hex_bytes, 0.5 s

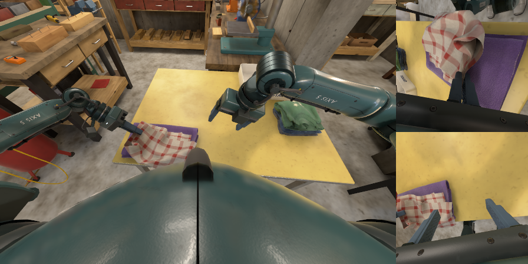R 90 342 285, -27 94 21, 94 30 -13, 90. L -238 436 312, 67 74 -5, -73 66 17, 4. Base. Head 0 54. Camera 1324, 0 81 58, 100 0 0

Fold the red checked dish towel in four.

8008008008008008002F58788D276E83C6C36B1F1F800800800800800
